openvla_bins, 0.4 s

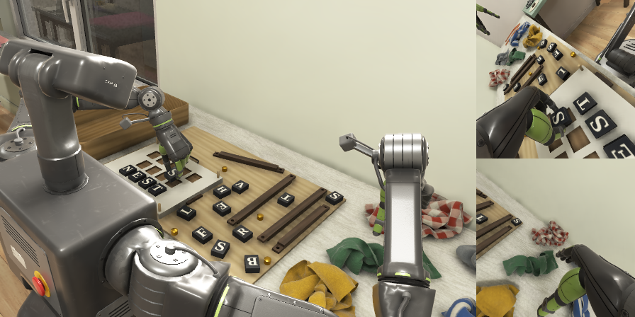R 306 116 808, -5 85 52, 66 -36 66, 96, tips 15 -12 123, 21 106 124, 4 106 125, -13 107 122, -28 104 102. L -190 38 1179, -8 74 67, -71 -51 48, 17, tips 15 -25 124, 16 -68 125, 7 -45 62, -11 -43 56, -22 -42 51. Base. Camera 724, 5 -85 -52

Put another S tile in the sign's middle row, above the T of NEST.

128 128 128 128 128 128 255 128 128 128 128 128 128 128 128 128 128 128 128 128 128 128 126 133 133 129 123 126 3 128 128 128 128 128 128 128 128 128 128 128 128 128 128 128 128 128 128
